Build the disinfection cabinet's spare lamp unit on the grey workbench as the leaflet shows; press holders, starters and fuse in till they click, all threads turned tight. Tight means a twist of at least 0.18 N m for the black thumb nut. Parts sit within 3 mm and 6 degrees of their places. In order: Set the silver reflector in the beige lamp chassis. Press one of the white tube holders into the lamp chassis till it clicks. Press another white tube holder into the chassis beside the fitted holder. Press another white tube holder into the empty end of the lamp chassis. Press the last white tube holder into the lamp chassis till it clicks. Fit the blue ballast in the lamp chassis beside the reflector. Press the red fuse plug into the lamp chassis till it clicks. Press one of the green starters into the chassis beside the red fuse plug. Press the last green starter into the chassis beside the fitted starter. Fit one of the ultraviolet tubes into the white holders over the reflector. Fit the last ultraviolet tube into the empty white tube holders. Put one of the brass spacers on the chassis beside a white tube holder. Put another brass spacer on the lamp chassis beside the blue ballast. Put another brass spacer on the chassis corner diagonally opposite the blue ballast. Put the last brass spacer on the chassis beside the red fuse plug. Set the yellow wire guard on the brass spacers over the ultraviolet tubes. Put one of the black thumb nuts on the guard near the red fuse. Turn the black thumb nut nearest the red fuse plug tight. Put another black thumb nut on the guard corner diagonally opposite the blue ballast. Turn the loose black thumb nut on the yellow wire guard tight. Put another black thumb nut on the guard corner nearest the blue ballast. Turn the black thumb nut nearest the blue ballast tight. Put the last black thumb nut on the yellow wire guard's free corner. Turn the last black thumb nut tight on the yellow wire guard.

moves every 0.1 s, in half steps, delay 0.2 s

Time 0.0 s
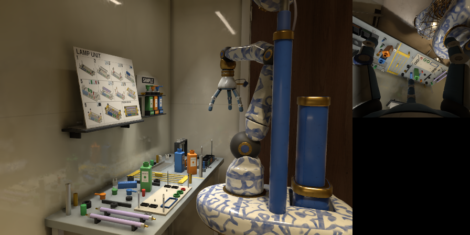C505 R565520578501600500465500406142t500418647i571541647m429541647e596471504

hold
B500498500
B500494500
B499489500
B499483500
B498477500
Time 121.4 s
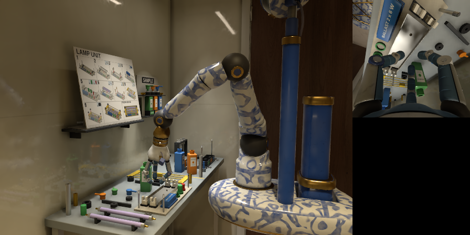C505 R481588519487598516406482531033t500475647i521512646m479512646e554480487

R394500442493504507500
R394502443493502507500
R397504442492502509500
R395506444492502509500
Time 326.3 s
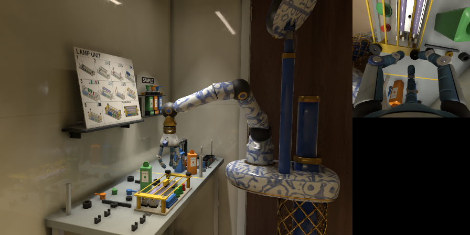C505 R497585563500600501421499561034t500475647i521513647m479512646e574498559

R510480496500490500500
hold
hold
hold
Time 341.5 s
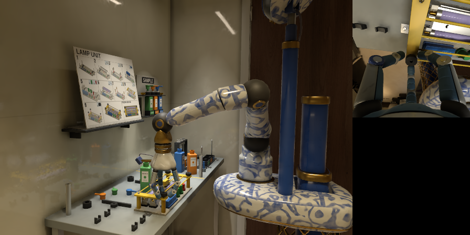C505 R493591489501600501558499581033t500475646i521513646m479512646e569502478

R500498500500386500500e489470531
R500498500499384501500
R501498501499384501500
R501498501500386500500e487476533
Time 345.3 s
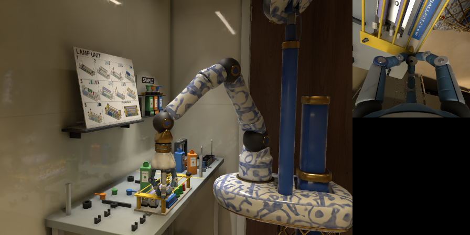C505 R493591489500600501590500456020t500483646i517509646m485509646e554480515

R501500499500616500500
R500500500500618500500e514506472
R500500500500616500500
R501500499501618499500
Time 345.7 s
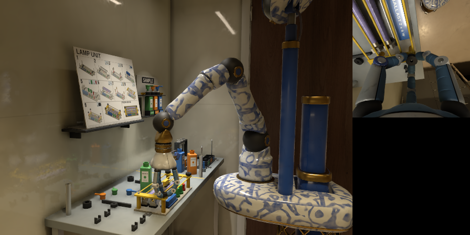C505 R493591489500600501537500407020t500483646i517509646m485509646e556481511

R500500500501616499500e513510470
R500500500500616500500
R500500500500618500500i483493492m516489491
R500500500500618500500e514516466
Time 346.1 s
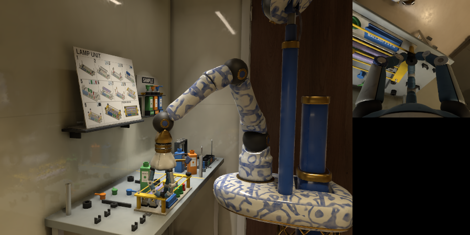C505 R493591489501600501455501411020t500483646i517509646m485509646e559483505

R500500500501618499500
R500500500501616499500
R500502500500616500500e515520465
R500502500501616501500
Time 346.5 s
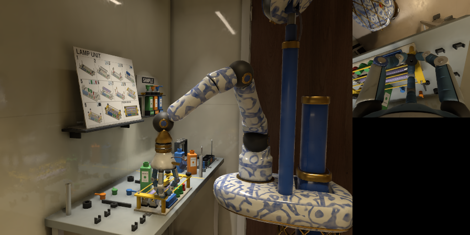C505 R493591489501600501403501476020t500483646i516509646m484509646e562485499

R500502500503618500500
R499502501501616499500e511526463
R499502501500616500500
R499502501500616500500
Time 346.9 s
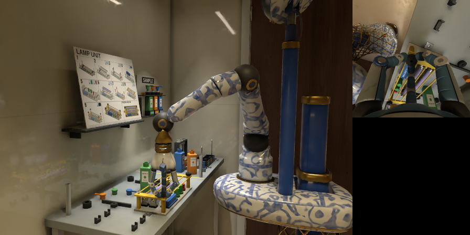C505 R493591489501600501418500557020t500483646i516509646m484509646e565490491

R500502503501616499500e513534462
R501502501501618499500
R501502501503618500500
R500504503501618499500e510536467
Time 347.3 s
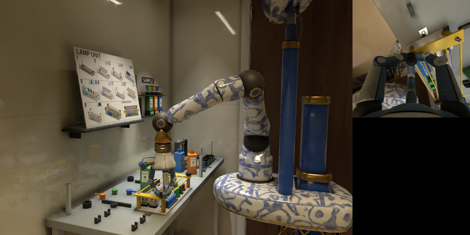C505 R493591489501600500487500599020t500482646i516509646m484509646e567496484

R501504501501616499500
R501504501501616499500
R501504501501618499500e507540470
R501504501501618499500
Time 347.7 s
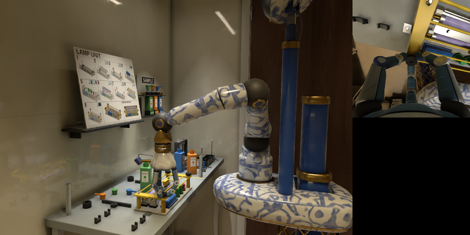C505 R493591489501600500566499575020t500483646i516509646m484509646e569503477

R501504501501610499500
R501504501501570499500i484494492m517489490
hold
hold
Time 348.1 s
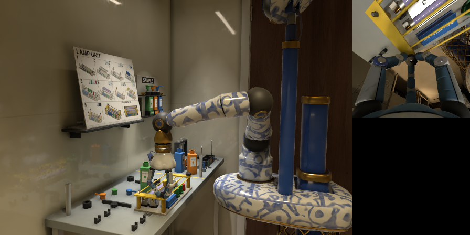C505 R493591489500600500600500501020t500483646i516509646m484509646e570510472

R501502501500500500500
hold
Rt500510495i488495494m513492493
R501504501501502499500t500503498i496498498m505497498
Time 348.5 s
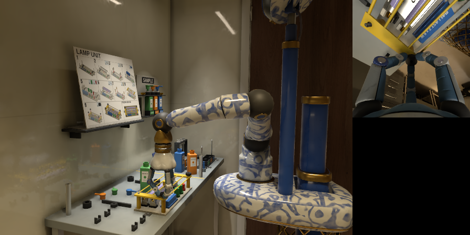C505 R493591489500600500599500489020t500483646i516510646m484509646e571511472

R501504501501504499500t500499500i501500500m499500500
R500502500500494500500t500499500i501501500m499501500e499504499
R500502500499474499500t500498500i501501500m499501500e499498501
R501502501499438499500t500498500i502501500m498501500
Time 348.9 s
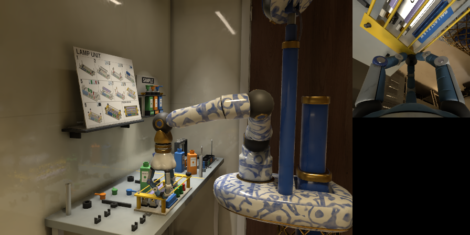C505 R493591489500600501599500487022t500481646i517510646m483509646e571511471

R501502501500406500500t500496500i503502500m497502500
R501500501499390501500e496468521
R500500500499386501500i501501500
R500500500500386500500m499501500
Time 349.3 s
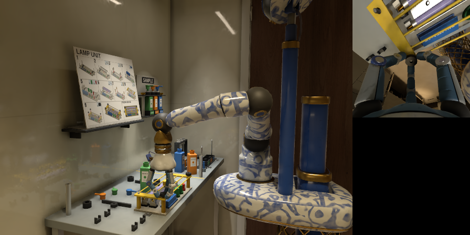C505 R493591489501600501596499527027t500479646i519511646m481510647e570508474

R500498500500386500500t500499500i501500500m499501500
R500498500499386501500e492468528
R500498500499386501500i501500501
R500498500499388501500t500499500
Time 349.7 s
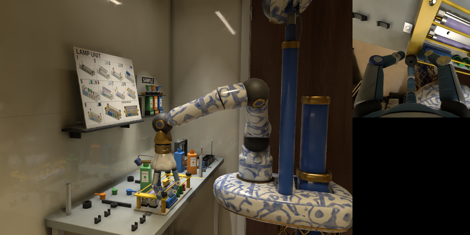C505 R493591489501600501545499589032t500476646i520512646m479512647e569501479

R499498501500388500500
R500498500499388499500e489474531
R500498500499388499500
R500498500499386501500
